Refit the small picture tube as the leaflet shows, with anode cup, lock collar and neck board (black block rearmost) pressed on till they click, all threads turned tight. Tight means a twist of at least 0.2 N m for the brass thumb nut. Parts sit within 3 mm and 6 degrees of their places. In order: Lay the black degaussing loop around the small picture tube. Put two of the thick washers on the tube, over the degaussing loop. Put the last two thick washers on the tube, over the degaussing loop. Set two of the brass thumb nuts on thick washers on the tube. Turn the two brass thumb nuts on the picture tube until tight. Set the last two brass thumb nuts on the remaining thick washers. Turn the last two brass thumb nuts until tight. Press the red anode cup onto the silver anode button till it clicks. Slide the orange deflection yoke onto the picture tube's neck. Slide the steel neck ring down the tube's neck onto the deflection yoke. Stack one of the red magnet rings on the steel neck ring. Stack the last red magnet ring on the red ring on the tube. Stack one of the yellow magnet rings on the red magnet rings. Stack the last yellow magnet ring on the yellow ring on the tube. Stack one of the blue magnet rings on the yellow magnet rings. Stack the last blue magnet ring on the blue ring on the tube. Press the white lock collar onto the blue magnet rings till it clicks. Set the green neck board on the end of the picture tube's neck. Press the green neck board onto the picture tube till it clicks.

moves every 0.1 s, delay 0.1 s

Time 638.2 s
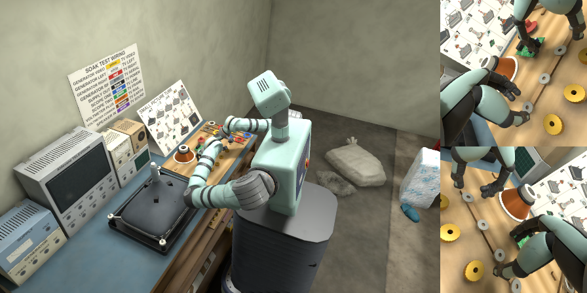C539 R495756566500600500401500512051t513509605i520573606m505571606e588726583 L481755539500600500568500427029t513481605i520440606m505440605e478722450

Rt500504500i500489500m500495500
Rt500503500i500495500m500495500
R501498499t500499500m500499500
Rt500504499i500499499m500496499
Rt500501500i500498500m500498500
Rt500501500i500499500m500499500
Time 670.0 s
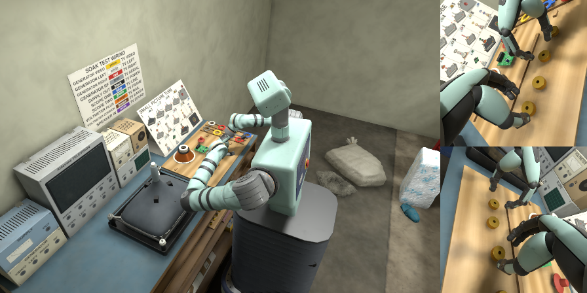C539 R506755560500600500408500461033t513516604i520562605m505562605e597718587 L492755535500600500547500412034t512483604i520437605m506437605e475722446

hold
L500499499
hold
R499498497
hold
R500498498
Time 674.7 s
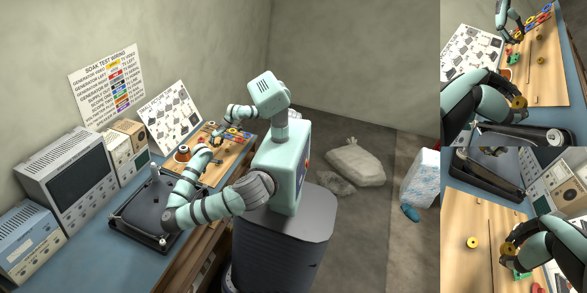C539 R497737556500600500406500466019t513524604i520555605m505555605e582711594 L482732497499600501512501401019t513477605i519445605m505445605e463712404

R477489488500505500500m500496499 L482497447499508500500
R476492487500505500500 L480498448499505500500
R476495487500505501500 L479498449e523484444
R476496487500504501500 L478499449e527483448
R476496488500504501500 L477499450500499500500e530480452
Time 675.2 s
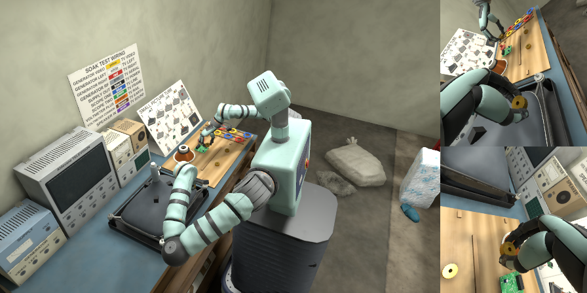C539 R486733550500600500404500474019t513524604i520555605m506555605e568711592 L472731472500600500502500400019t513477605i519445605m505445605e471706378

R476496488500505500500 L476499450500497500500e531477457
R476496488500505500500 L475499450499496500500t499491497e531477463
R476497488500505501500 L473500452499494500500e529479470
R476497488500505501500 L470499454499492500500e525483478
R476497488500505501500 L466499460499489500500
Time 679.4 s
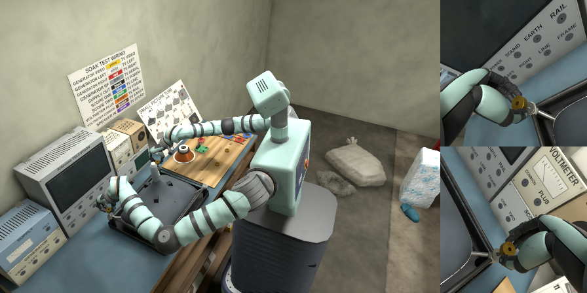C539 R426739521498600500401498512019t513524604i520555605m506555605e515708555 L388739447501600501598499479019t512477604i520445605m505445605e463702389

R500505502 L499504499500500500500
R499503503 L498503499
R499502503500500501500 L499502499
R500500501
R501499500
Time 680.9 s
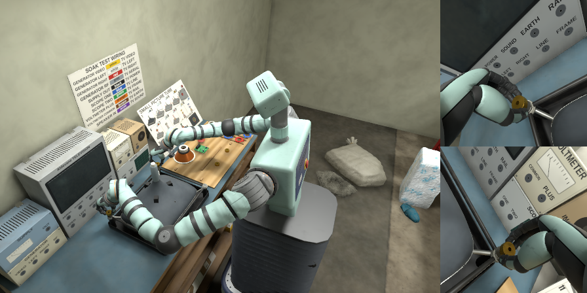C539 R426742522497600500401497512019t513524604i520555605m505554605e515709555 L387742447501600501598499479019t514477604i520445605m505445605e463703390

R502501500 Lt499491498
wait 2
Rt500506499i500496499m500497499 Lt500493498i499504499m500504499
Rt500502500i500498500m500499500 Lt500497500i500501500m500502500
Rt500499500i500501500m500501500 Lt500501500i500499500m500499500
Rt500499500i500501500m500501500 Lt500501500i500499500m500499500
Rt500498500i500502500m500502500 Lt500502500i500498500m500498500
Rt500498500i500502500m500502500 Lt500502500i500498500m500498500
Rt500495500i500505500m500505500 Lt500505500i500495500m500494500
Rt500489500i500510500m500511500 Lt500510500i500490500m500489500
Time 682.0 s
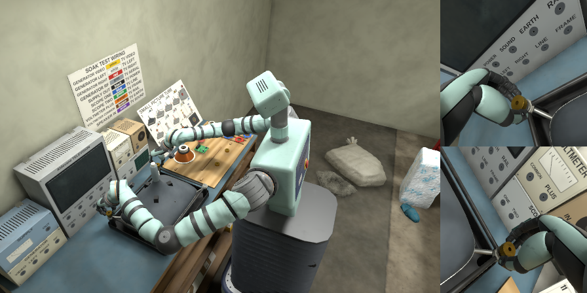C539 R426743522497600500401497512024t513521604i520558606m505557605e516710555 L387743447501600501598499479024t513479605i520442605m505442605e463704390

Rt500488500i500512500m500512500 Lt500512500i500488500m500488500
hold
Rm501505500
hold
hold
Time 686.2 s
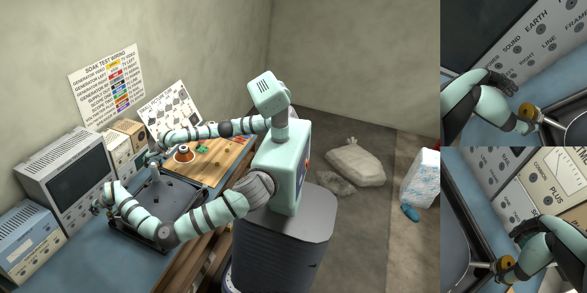C539 R419744521500600500401500512057t508501604i520571606m506570605e511706547 L381744446500600500598500479058t517500604i520429605m505430606e462704395

R487499505t504508500 L488498506t497492500
R491499511t501510500 L492498511t500490500
R496499515t498510500 L498498516t503490500
R503498516t495508500 L505497516t505491500
R509498515t493505500 L511497515t508495501
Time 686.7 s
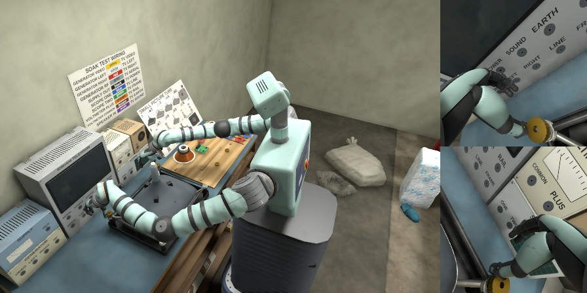C539 R413744522500600500401500512050t519508604i520571606m506570605e508702543 L375744448500600500598500479051t506493603i520429605m505430606e459703401

R515499510t491500500 L515498510t509500501
R518499505t492495500e508507515 L517499503t508506501
R517499497t495491501 L516499495t505509501
R513499490t498489501 L512498488t501510501
R506498486t501491500 L505498485t499508500
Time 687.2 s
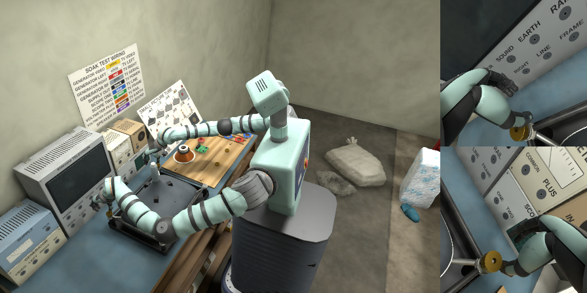C539 R420745526500600500401500513045t508512604i520571606m506570605e512706551 L381744451500600500598500479046t518488604i520429605m505430606e461705397

R500498485t504494500 L499499485t496507500
R494499488t507497500 L493500488t493504500
R489498491t508501501 L489499492t492500500
R487498497t508505501 L487499499t491494500
R486499504t505508501 L487499505t493491500
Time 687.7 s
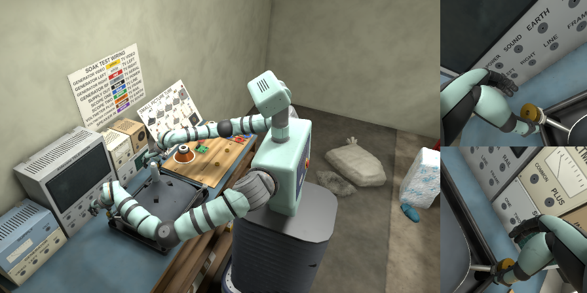C539 R418744520500600500401500512059t512499604i520571606m506570605e509703544 L379744445500600500598500479059t515501604i520429605m505430606e461704397

R490499511t502510500 L491499511t497490500
R496498515t499511500 L497498516t500491500
R504498516t496508500 L505497516t503494500
R510498514t494503500 L511496514t506496501
R515499509t493499500 L515497508t508501501
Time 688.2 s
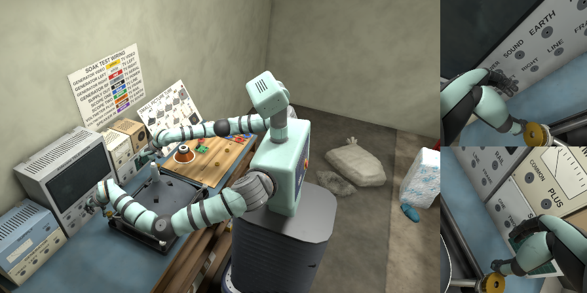C539 R414744525500600500401500513044t519514604i520571606m506570605e509702546 L375745450500600500598500479044t506486603i520429605m505430606e459703402

R518499503t492495500 L517498502t508506501
R517499497t494490500 L516499495t506511501
R514499490t498488500 L513499489t502513501
R507498486t501489500 L505498485t498513501
R500497484t504491500 L498498485t495511500
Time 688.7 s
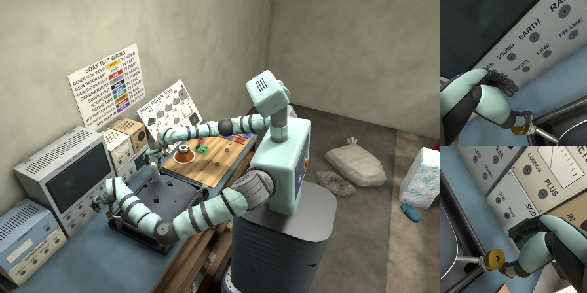C539 R420745525500600500401500512047t506511604i520571606m506570605e512707550 L382744450500600500598500479047t520489605i520429605m505430606e462705396

R494498485t507495501 L492499485t492507500
R490498486t509500501 L489499487t491501499
R492498491t509504501 L491499493t491495500
Rt505507501 L497499498t495493500
Rt501505500 Lt500494500
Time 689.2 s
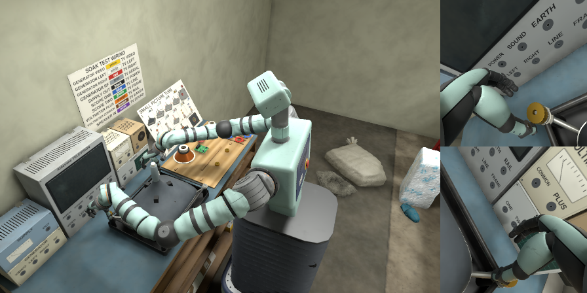C539 R417745518500600500401500512055t514503604i520571606m506570605e509704544 L378745444500600500598500479056t511498604i520429605m505430606e461704396

Rt498504500 Lt502495500
hold
hold
R512499498 L512499497e503499490
R522499497 L522498498
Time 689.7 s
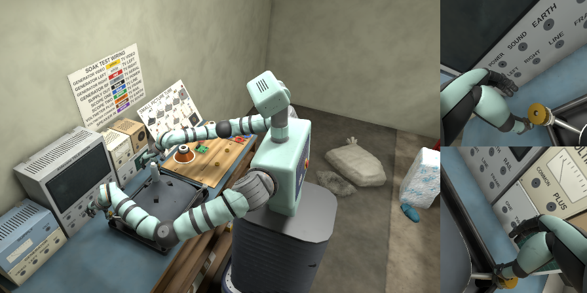C539 R417744519500600500401500512050t513507604i520571606m506570605e509704544 L378744444500600500598500479050t512492604i520429605m505430606e461704396

R518498502 L521498514
R509498509 L513498531
R504499512 L496498527
R503499512 L483498512
R502498511 L490499497
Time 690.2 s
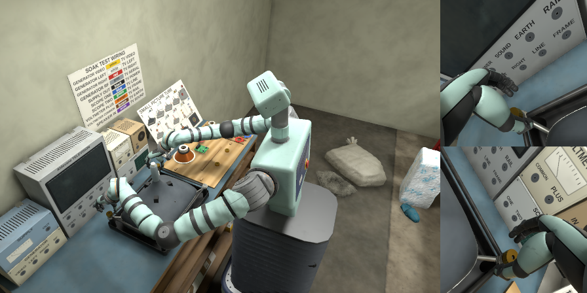C539 R423744521500600500401500512050t513508604i520571606m506570605e513709550 L384744452500600500598500479050t512492604i520429605m505430606e461704397

R503498511e501497507 L502498487
R504498511e502497508 L504497483
R502498510 L500498483t494501500
R490498506 L493498484t491500500
R481498502 L491499485t489495500
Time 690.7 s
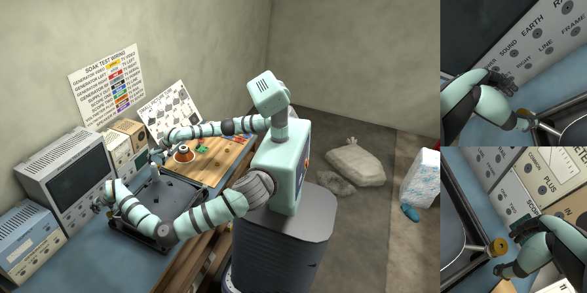C539 R423744528500600500401500512050t513508604i520571606m506570605e514707553 L381744448500600500598500479057t520499604i520429605m505430606e461704395

R489499493 L502499488t489490500
R501499488 L516499494t494490500
R505498485 L520497514t501497500
R502497484t506501501 L514497532t504500500
R496498484t510502501 L497498526
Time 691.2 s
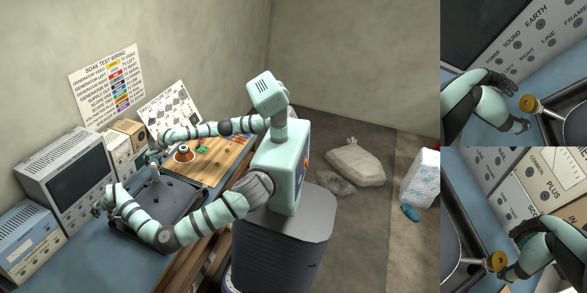C539 R420745524500600501401500512052t505506604i520571606m506570605e512706550 L384744446500600500598500479049t508490604i520429605m505430606e463704392

R493498485t512506501 L483499510
R504498488t511511501 L488500495t501501500
R517498495t506511500 L499499487
R519498516t499503500 L503497484
R510498533t496499500 L501498483t493500500
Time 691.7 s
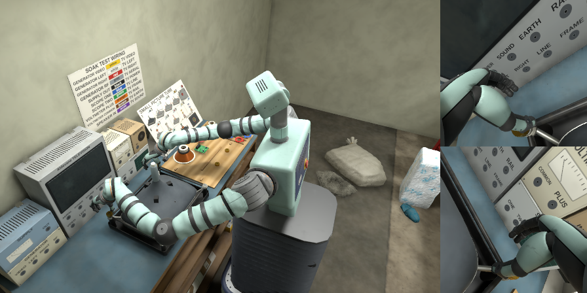C539 R422745519500600500401500512048t518510605i520571606m506570605e513709551 L381744450500600500598500479050t520492604i520429605m505430606e461704396

R494498525 L495498484
R482499508t497498500 L491498485t489496501
R488499494 L501499486t488490500
R501499487 L516500493t492488500
R505498485 L520498514t499495500
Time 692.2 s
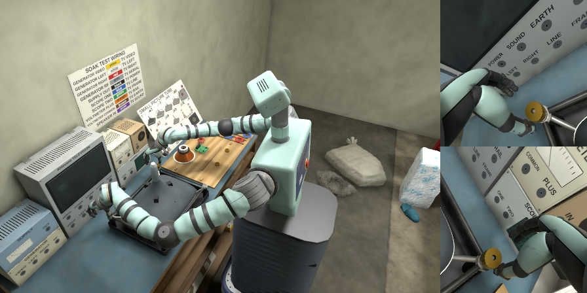C539 R419745526500600500401500512051t509507604i520571606m506570605e512706550 L381744443500600500598500479051t510493605i520429605m505430606e463704391

R502497484t506501501 L513496532t503500500
R496497484t510502501 L497497526t504502500
R493498484t512506501 L483499510t503502500
R504498487t512511501 L488500495
R517499495t507512500e508508512 L500499487
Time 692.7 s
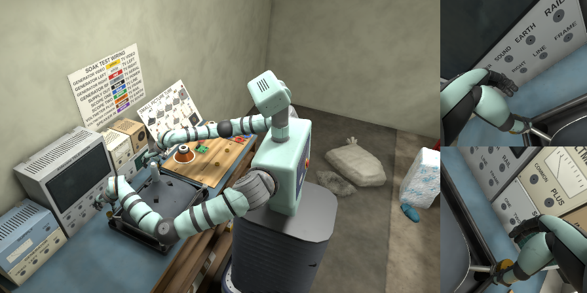C539 R418744519500600500401500512054t514504604i520571606m506570605e510706546 L381744453500600500598500479050t513492604i520429605m505430606e461704399

R519498516t499503500 L503497484
R511497533t496499500 L500498483t493499500
R494498526 L495498484
R482499508t497498500 L491499484
R488499493 L501499486t488489500
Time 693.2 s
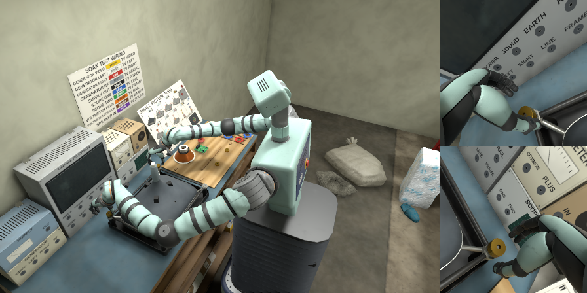C539 R421744528500600500401500512049t514509605i520571606m506570605e512706551 L380744446500600500598500479059t517501604i520429605m505430606e462704395

R501499487 L516499493t493488500
R505498485 L520498514t499496500
R502497484t507501501 L514497533t503501500
R496497484t510502501 L497497527t504502500
R493498485t512506501 L483499510t503502500
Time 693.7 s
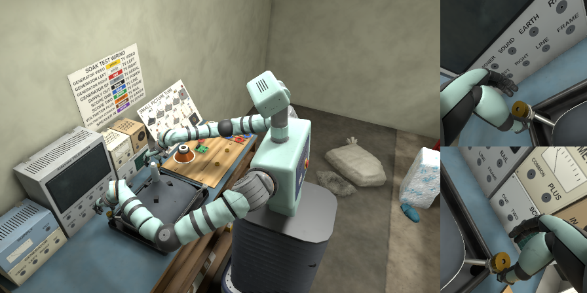C539 R420745522500600500401500512056t505502604i520571606m506570605e511705547 L385744452500600500598500479049t511491604i520429605m505430606e461705397

R503498488t511511501 L488500495
R517499495t506511500 L500499487
R519498515t499503500 L503497484
R511497533t496499500 L500497483t494499500
R494498526 L494498484t490498500
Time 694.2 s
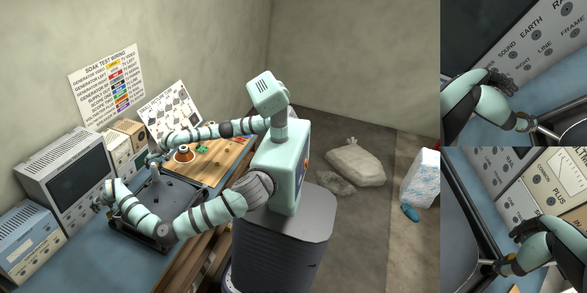C539 R423745521500600500401500512047t517510605i520571606m506570605e513709551 L381744450500600500598500479052t521494604i520429605m505430606e461705397

R482499508t497498500 L491499484t489494500
R488499493 L502499486t488489500e502496490
R500499486 L516499491t493487500
R505498485 L517498500t500496500
R503497484t507501501 L510496508t503501500
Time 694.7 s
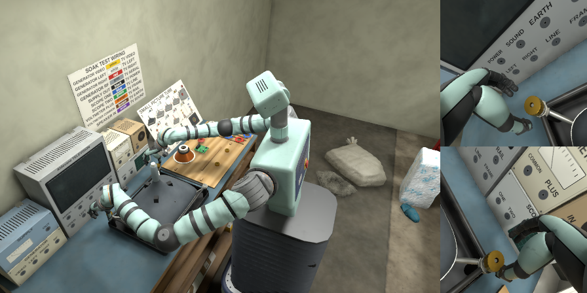C539 R419745525501600501401500512051t507507604i520571606m506570605e512706550 L382745443500600500598500479049t509491604i520429605m505430606e463703391

R496498484t510502501 L505498511t504503500
R493498484t512506501 L503499510
R504498487t511511501 L502500509
R517499495t506512500e507508512 L503499511
R518498517t499503500 L505497513
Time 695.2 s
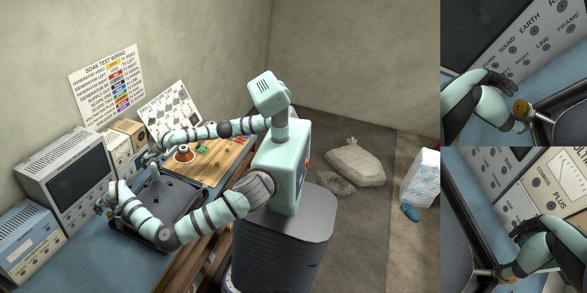C539 R420745518500600500401500512050t516508605i520571606m506570605e512707548 L385745448500600500598500479050t512492604i520429605m505430606e462705393

R511497534t496499500 L503496513
R495498527 L492497509
R483499509 L483499503
R488499494 L489499494
R500498488 L500499488
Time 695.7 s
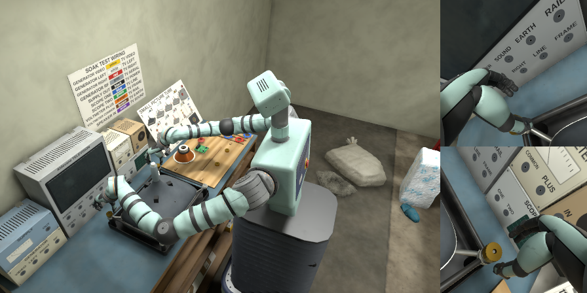C539 R419745527500600500401500512049t513509605i520571606m506570605e512705550 L381744453500600500598500479051t513493604i520429605m505430606e460704399

R504497487t501500500 L504497487
R503497489t505500500 L503498489t495499500
Rt508500501 Lt492499500
Rt510501501 Lt490499500
R500498495t511502501 L499499495t489498500
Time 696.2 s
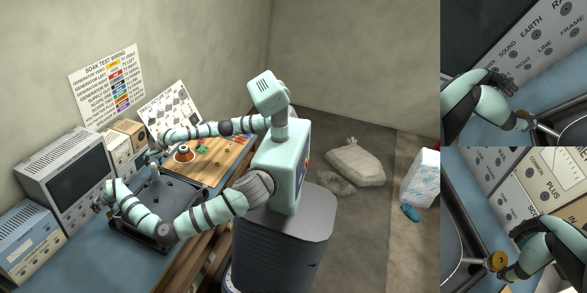C539 R420745524500600500401500512052t506506604i520571606m506570605e512706549 L381744450500600500598500479052t519493604i520429605m505430606e461704396

Rt512503500 Lt488497500
Rt513505500 Lt487495499
R504498495t508500501i500496500m500496501 L504499495t492499500i500505500m500505500
R514497493t505501501i500495500 L513498493t495500500
R519496494500495500500t502501500m500495500 L517497493500494500500t498500500i500505500m500505500
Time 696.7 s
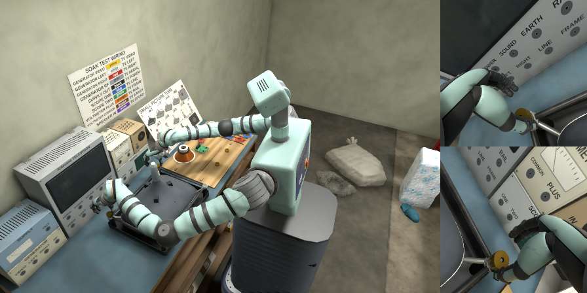C539 R420745524500600500401500512054t511503604i520570606m506570605e512706550 L382744449500600500598500479053t515496605i520430605m505430606e462704395

R514497497500480500500t499502500i500500499m500499500 L513497495500478500500t501496500i500501500m500501499
R507499500500467500500t499507500i500498500m500498499 L507497499500471500500t501491500i500502500m500502499
R503499501500462500500t499503500m500499500 L503497502500482500500t500497500i500501500m500501500
R502498500499468500500t499505500 Lt500496500
R501497499499483500500t500505500 Lt500499500
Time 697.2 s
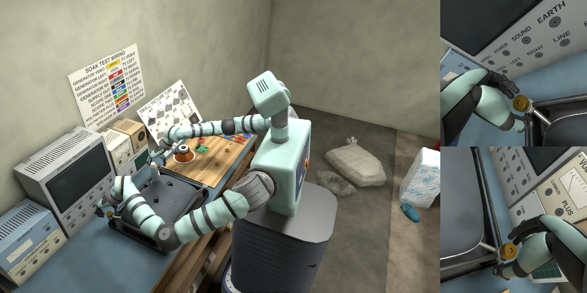C539 R426744522500600501406500465044t513508605i520565605m506565605e515707556 L387744447500600500599500510043t513490605i520435605m505435605e462706394

L501498499t500494500i500503500m500502500
Rt500501500i500499500m500499500 Lt500497500i501500500m500499500
Rt500505499i500497499m500497499 Lt500497500i500501500m500501500
Rt500504500i500495500m500495500 Lt500497500i500504500m500504500
Rt500505500i500495500m500495500 Lt500495500i500505500m500505500
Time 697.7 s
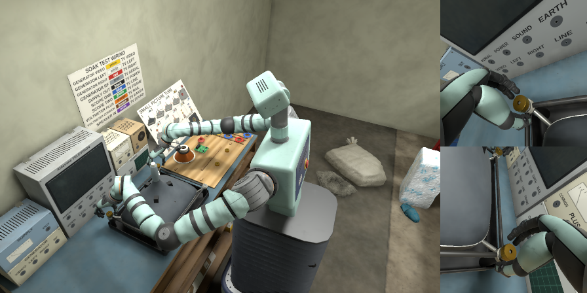C539 R425744522500600500410500456039t513513605i520564605m506564605e515707556 L387744446500600500600500510038t513487605i520436605m505436605e462706395

Rt500504500i500496500m500496500 Lt500495500i500505500m500505500
Rt500504500i500495500m500495500 Lt500495500i500505500m500505500
Rt500504500i500495500m500495500 Lt500495500i500505500m500505500
Rt500504500m500495500 Lt500495500i500505500m500505500
Rt500504500i500495500m500497500 Lt500495500i500505500m500505500
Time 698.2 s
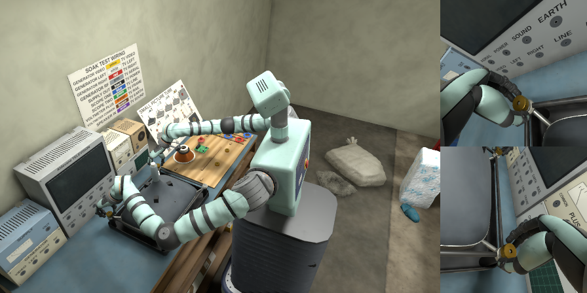C539 R425744522500600500410500457025t513519604i520556605m506557605e515707556 L387744447500600500600500510025t513480605i520443605m505443605e462706395

Rt500505500i500495500m500501500 Lt500500499i500501500m500505500
Rt499500500i500495500m500501500 Lm500503500
Rt500508498i499496499m500494498 Lt501489497i499506498m500504498
Rt502519494i498492497m499489496 Lt502477493i498512496m499508495
Rt502521493i498491496m499489496 Lt503472490i498514495m499511494
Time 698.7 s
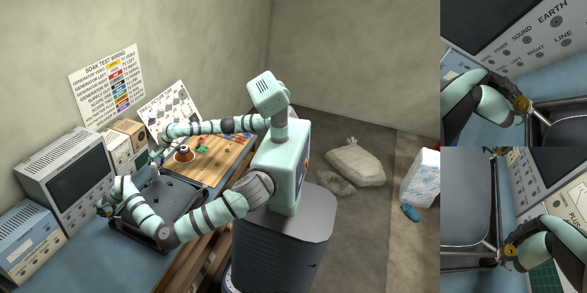C539 R425744522500600500410500457018t513523604i520552606m506555605e515707556 L386744447500600500600500510019t512478604i520446605m505448605e462706395

Rt502521493i498490496m499489496 Lt503474491
Rt502523491i498489496m499487495 Lt503480494i498511497m500508497
R502498501500506500500t503526490i498488495m500486494 L501498501500505500500t504479493i498512496
R501498501500520500500t503528488i498486495m500485494 L501498501500520500500
R501498501500533500500 L501498501500533500500t504477492i498513496m500508497
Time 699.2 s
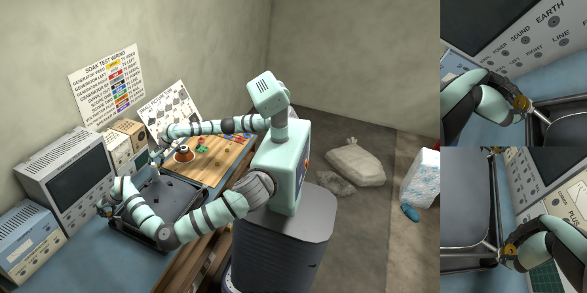C539 R425744522500600500407500464016t513524604i520552605m506555605e515707556 L387744446500600500600500502016t512476604i521446605m504449604e463705394

R501498500500538500500 L501498501500537500500
R501498500500538500500m498484493 L501498502500538500500t503481493i497513496m500506497
R501498501500538500500 L501498502500538500500
R501498501500538500500 L501498502500538500500t502480493i497514495
R501498502500538500500 L502498502500538501500t501477491i498516494m501507496
